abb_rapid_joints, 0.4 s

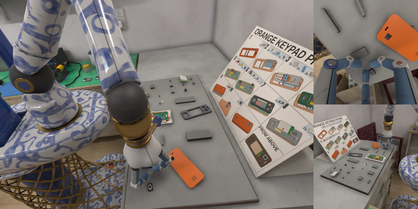R joints 6 38 -47 119 43 42 -13, 346 -275 30, 0 1 -100, 38 -92 -1, 20, tips 0 -18 132, 16 9 133, -15 9 132. Torso joints 456. Base. Camera 373 -513 453, 8 77 -63, 97 -21 -12
MoveAbsJ [6.0,38.1,-46.8,118.7,42.8,42.2,-13.2], vmax, fine, tool0;
g_MoveTo 20.1;
Set_thumb [0.0,-18.2,132.5];
Set_index [15.7,8.9,132.7];
Set_middle [-15.3,9.3,132.5];
Set_torso [456.4];
Set_base [0.0,0.0,0.0];

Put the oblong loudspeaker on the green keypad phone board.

MoveAbsJ [13.6,41.0,-43.6,114.4,42.6,42.3,-21.8], vmax, fine, tool0;
g_MoveTo 20.3;
Set_thumb [0.0,-18.3,132.5];
Set_index [15.5,9.4,132.2];
Set_middle [-15.6,9.4,132.6];
Set_base [0.1,-0.1,0.0];
